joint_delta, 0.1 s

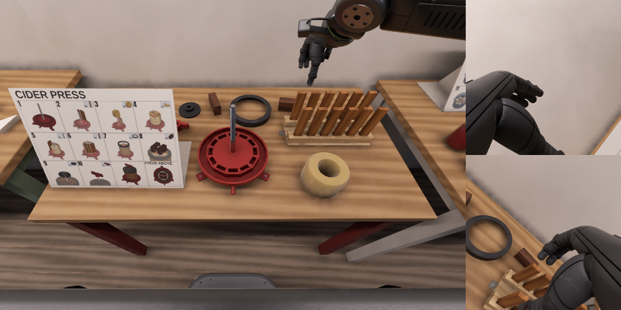R joints 125 44 -117 105 81 -63 63, 567 -177 310, 0 0 -100, 100 0 0, 56, tips 13 4 105, 20 71 105, 5 74 105, -8 33 56, -18 32 51. L joints 84 106 -64 114 127 -36 -26, 450 404 419, 55 -27 -79, -71 34 -62, 81, tips 13 10 103, 18 -89 104, 3 -90 105, -11 -90 102, -24 -88 86. Torso joints 686. Base. Head 0 54. Camera 125 1 586, 58 0 -81, 0 -100 0

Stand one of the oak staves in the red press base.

R431525451468429589489479t500512500i500491500m500488500r500500501l500500501 L500500500500501500500500 B500500500
